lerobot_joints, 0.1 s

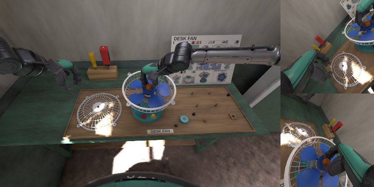R joints 96 43 -108 111 67 -42 36, 465 -37 1029, 0 1 -100, 73 68 1, 18, tips 13 30 124, 23 60 125, 3 64 125, -10 43 56, -22 42 51. L joints 66 86 -66 133 64 -60 40, 410 254 1090, 0 0 -100, -98 22 0, 23, tips 15 -28 124, 24 -66 125, 7 -65 126, -10 -40 66, -21 -39 60. Torso joints 373. Base. Head 0 49. Camera 87 0 1427, 64 0 -77, 0 -100 0
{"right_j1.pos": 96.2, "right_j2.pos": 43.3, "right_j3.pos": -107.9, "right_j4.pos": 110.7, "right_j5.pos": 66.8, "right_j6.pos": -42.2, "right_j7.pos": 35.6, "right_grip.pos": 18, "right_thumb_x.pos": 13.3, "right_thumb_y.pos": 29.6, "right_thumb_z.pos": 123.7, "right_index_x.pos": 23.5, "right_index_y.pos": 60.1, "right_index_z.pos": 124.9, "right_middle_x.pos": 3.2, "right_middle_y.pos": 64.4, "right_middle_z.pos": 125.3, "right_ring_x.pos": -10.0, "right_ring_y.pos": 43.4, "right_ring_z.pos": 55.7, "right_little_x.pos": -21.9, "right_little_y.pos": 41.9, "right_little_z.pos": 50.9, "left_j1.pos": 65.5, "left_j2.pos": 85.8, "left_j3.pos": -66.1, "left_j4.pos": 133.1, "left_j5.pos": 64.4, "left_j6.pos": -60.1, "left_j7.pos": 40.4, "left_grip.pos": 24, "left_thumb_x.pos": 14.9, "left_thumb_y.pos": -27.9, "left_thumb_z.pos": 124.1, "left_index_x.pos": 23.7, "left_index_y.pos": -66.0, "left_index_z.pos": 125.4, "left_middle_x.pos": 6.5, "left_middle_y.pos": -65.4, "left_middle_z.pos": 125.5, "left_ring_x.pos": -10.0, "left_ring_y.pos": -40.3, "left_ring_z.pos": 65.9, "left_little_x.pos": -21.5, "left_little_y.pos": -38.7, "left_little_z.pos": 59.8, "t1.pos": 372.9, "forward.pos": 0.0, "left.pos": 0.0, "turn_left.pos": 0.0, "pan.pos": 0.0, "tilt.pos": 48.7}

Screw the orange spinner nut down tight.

{"right_j1.pos": 96.4, "right_j2.pos": 43.1, "right_j3.pos": -107.8, "right_j4.pos": 110.3, "right_j5.pos": 67.2, "right_j6.pos": -43.1, "right_j7.pos": 36.1, "right_grip.pos": 19, "right_thumb_x.pos": 13.2, "right_thumb_y.pos": 28.8, "right_thumb_z.pos": 123.7, "right_index_x.pos": 23.3, "right_index_y.pos": 60.9, "right_index_z.pos": 124.8, "right_middle_x.pos": 3.2, "right_middle_y.pos": 65.4, "right_middle_z.pos": 125.3, "right_ring_x.pos": -10.1, "right_ring_y.pos": 43.7, "right_ring_z.pos": 55.5, "right_little_x.pos": -21.5, "right_little_y.pos": 41.9, "right_little_z.pos": 51.0, "left_j1.pos": 65.6, "left_j2.pos": 85.6, "left_j3.pos": -66.1, "left_j4.pos": 133.0, "left_j5.pos": 64.3, "left_j6.pos": -60.3, "left_j7.pos": 40.4, "left_grip.pos": 23, "left_thumb_x.pos": 15.0, "left_thumb_y.pos": -28.3, "left_thumb_z.pos": 124.0, "left_index_x.pos": 23.7, "left_index_y.pos": -66.0, "left_index_z.pos": 125.4, "left_middle_x.pos": 6.5, "left_middle_y.pos": -65.0, "left_middle_z.pos": 125.5, "left_ring_x.pos": -10.0, "left_ring_y.pos": -40.9, "left_ring_z.pos": 65.7, "left_little_x.pos": -21.2, "left_little_y.pos": -38.6, "left_little_z.pos": 59.1, "t1.pos": 372.9, "forward.pos": -0.1, "left.pos": -0.1, "turn_left.pos": 0.0, "pan.pos": 0.0, "tilt.pos": 48.6}
